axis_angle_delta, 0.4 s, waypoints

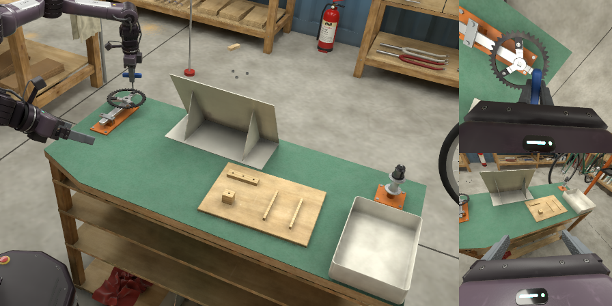R 451 -211 1261, 67 45 -59, 67 -72 20, 110. L 452 601 968, 0 1 -100, -4 100 1, 15. Base. Camera 774 -1210 1992, 5 79 -61, 100 -1 7

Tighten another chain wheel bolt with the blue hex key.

right position: 0.0 0.0 0.0
left position: 0.0 0.0 -0.3; rotation: -0.02 0.01 -1.00 31.8; gripper: 0.0
